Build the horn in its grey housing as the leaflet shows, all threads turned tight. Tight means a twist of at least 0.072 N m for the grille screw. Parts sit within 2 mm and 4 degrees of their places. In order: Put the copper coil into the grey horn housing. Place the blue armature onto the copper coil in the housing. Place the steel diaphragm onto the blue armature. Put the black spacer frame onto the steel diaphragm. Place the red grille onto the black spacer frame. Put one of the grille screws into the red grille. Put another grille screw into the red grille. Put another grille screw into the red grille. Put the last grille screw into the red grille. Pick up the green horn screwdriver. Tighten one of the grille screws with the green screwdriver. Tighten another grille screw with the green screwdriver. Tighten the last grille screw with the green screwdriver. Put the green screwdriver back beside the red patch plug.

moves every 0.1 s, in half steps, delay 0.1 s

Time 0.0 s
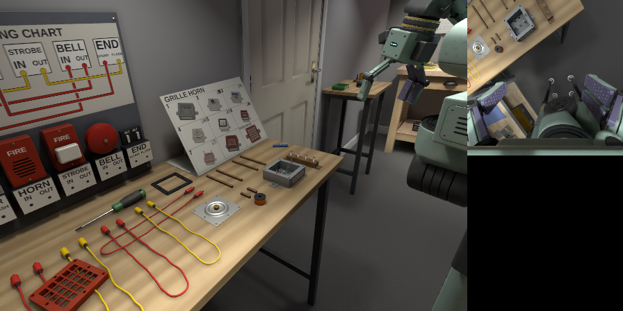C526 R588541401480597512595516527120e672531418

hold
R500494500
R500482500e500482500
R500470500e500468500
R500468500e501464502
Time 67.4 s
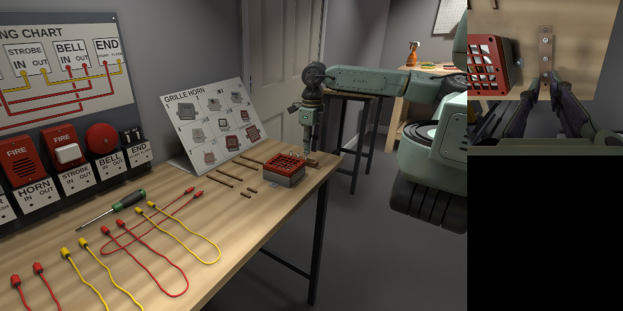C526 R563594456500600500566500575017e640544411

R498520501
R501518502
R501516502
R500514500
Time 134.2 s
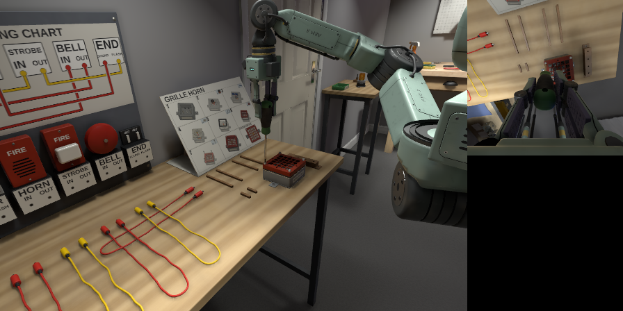C526 R522552436500600500567500575031e604528424

R504500499499378498500e501504502
R504500499499378498500e502500499
R504500500499378498500e500502500
R504500500500378500500e504500499
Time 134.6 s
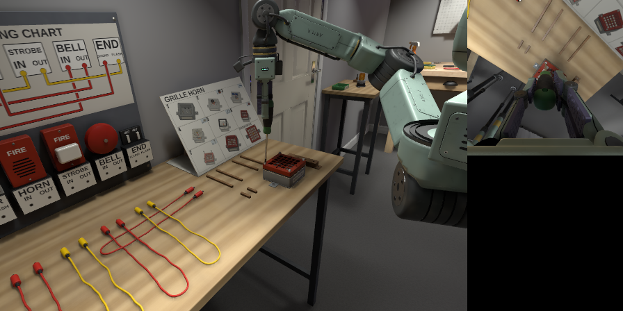C526 R523552435500600500477500597031e604528423

R505500502500380500500e505494496
R503500503501378497500e501494497
R503500503501378497500e501496497
R503500503501378497500e500500500
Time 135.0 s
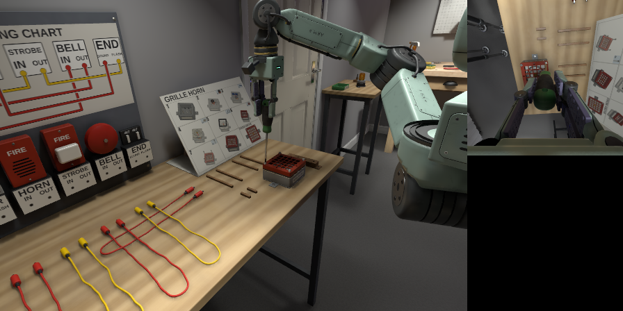C526 R523552436500600500411500546031e605528423

R503500503500380500500e500500500
R501500504500378500500e500500500
R500502504501380497500e494504502
R499502503501378497500e496498500
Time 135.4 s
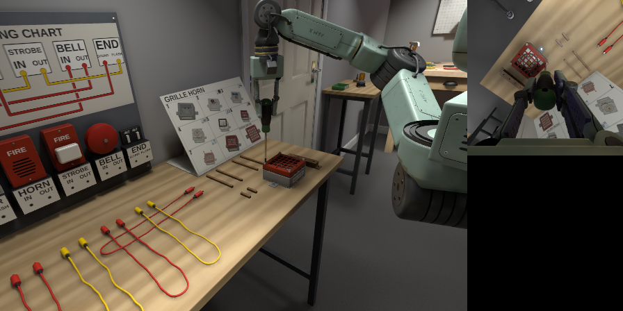C526 R523552436500600500407500463031e605528423

R499502503502386499500e495506504
R499504503500426500500
R499508503
hold
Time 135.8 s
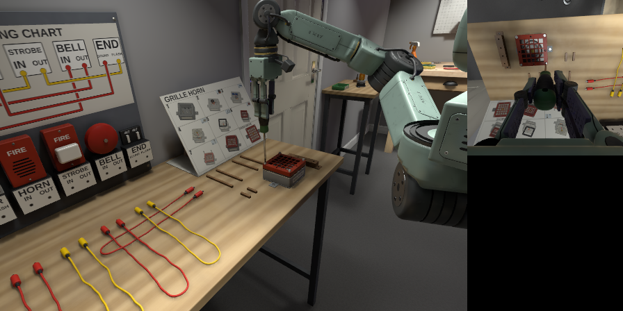C526 R523553437499600499431499427031e604530424

hold
R502504499501550497500
R502504499501598497500
R501504497501626497500e518448469
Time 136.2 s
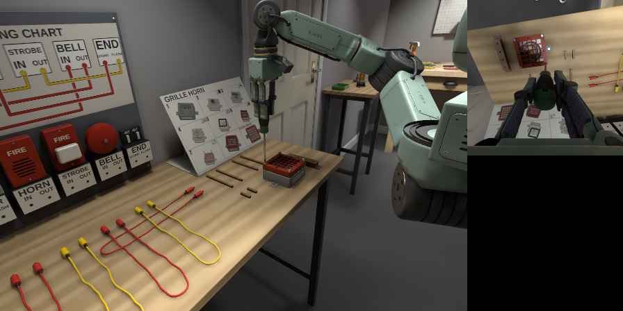C526 R523553437499600499412499453031e605527423

R501504497501626497500
R501504497501630497500e508462477
R499504498501626497500e502484488
R499504498500626496500e499494496
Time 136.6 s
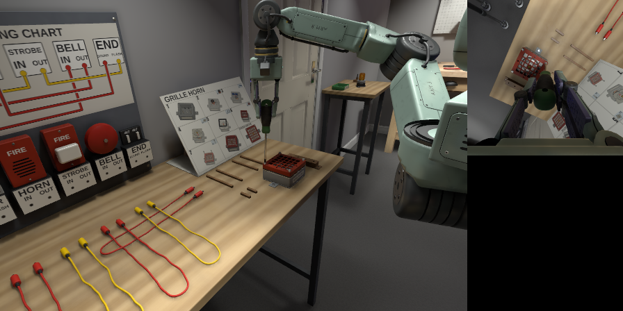C526 R523553436499600499412499547031e608520418

R499504498501630497500e496500501
R497504499501630497500e496500501
R497504499499630498500e496498500
R496504500499628498500e494500502
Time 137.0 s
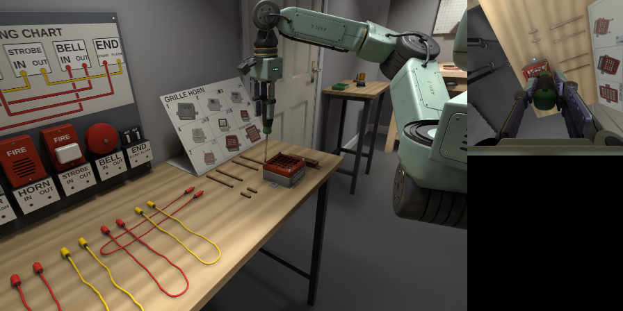C526 R523553435499600500481500598031e607520418

R496504501499626498500e495504504
R496504501499628498500e494500502
R496504501499630498500e496502501
R496504501501630497500e495504504
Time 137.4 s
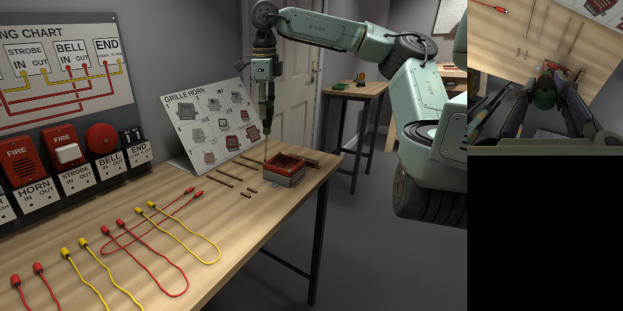C526 R522553436500600500556500583031e606520419

R497504503499628498500e497498499
R500504504499628498500e499498498
R500504504500628500500e500502500
R500504504502626499500e501502502
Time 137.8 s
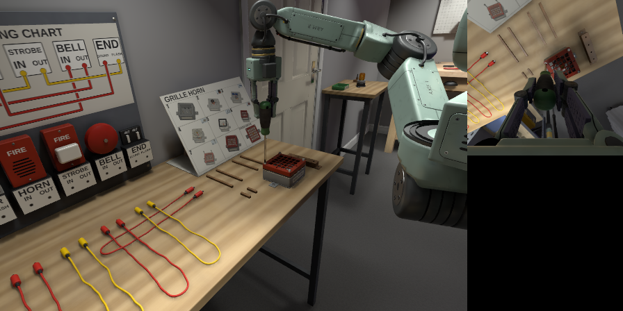C526 R522553436500600500600500509031e606520419

R500504504499628498500e501502502
R501504504499630498500e502500499
R503504503502630499500e504496494
R503504503502628499500e507482486
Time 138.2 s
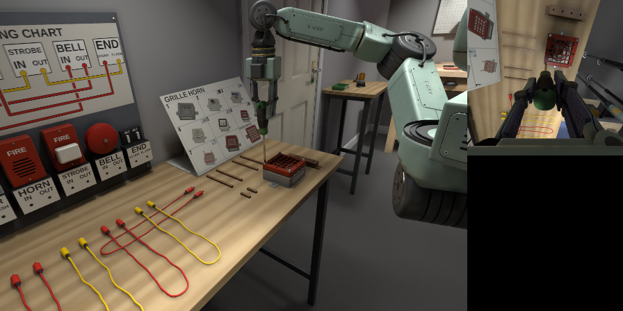C526 R522553437500600500570500428031e606520418

R503504503501618497500e505488491
R501504504501578497500
hold
hold
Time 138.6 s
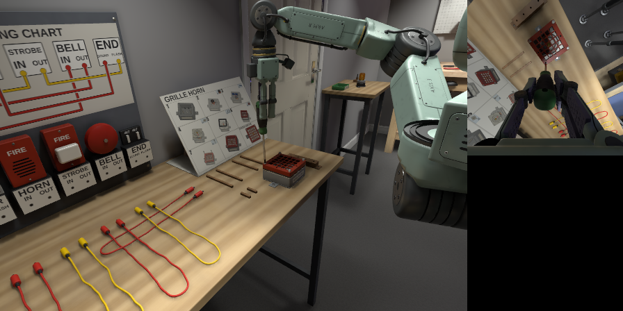C526 R522553437500600499521499402031e607518417

R501504502502502499500
hold
hold
R501500502
R501496502502492499500
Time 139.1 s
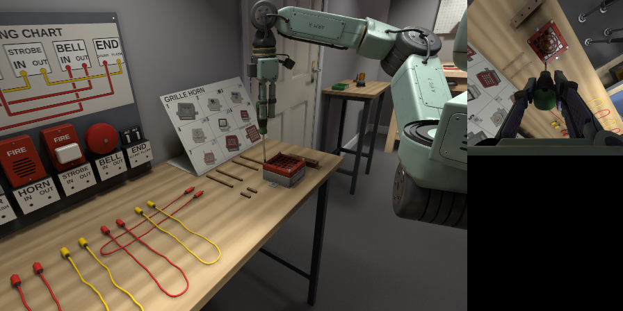C526 R522553437500600499520499402031e607517417

R498494501502452499500
R497496499502408499500e487538527
R497498497502386499500
R497502499500380500500
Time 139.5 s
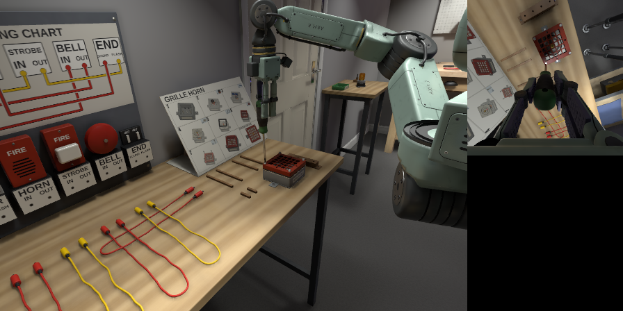C526 R522552437500600500558500419031e605523421

R497500499500378500500e488532520
R499500496500380500500e494520511
R499500496500378500500e500500500
R500500496500380500500e500502500
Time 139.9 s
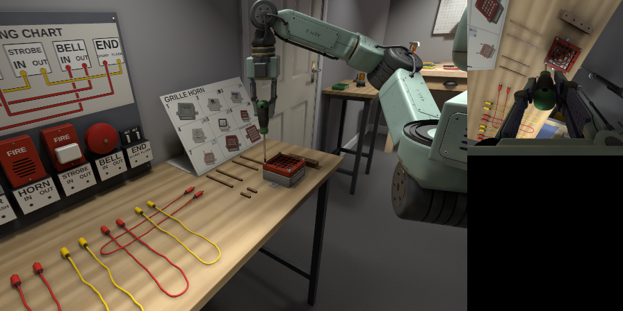C526 R522552436500600500600500491031e603528424

R501498497500380500500e503496497
R500500496500378500500e503504501
R501498497500378500500e504500499
R503500497500378500500e504498499
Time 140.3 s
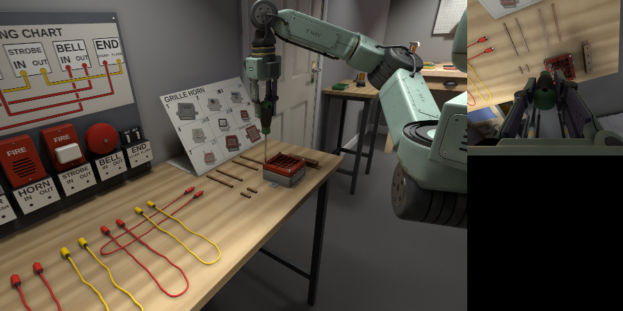C526 R522552436500600500573500569031e603528424

R504500499500378500500e504502500
R504500499500378500500e504498499
R504500499500376500500e501504502
R504500500500380500500e502500499
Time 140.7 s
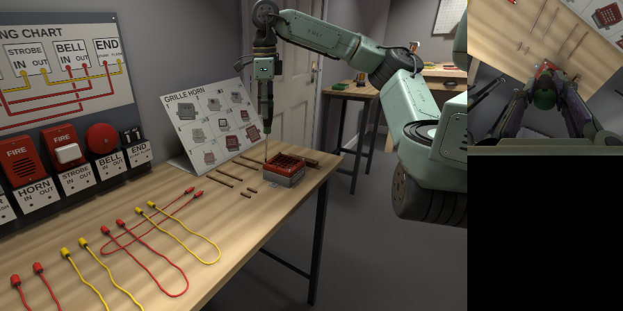C526 R522552435500600500495500600031e604528423

R503500501500378500500e505494496
R503500503500376500500e502498499
R503500503500378500500e502498499
R501500504500380500500e500502500
